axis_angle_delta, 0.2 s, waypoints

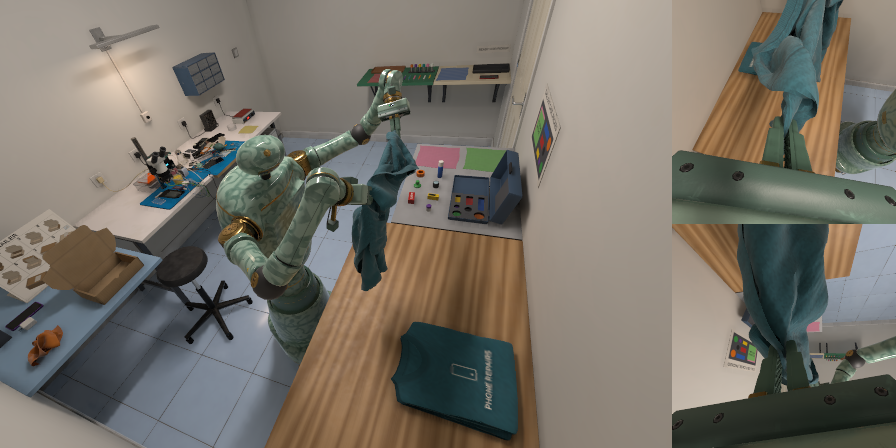R 506 -127 1338, 24 70 -68, -97 10 -23, 8. L 505 264 1336, 25 -68 -69, -96 -10 -25, 4. Base. Camera 742 -780 1884, -35 66 -67, 93 35 -14

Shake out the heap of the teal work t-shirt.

right position: 0.0 -0.1 -0.1; rotation: -0.46 0.06 -0.89 0.3; gripper: 0.5
left position: 0.0 0.1 -0.1; rotation: 0.19 0.43 0.88 0.2; gripper: 0.1
base: 0.0 0.0 0.0
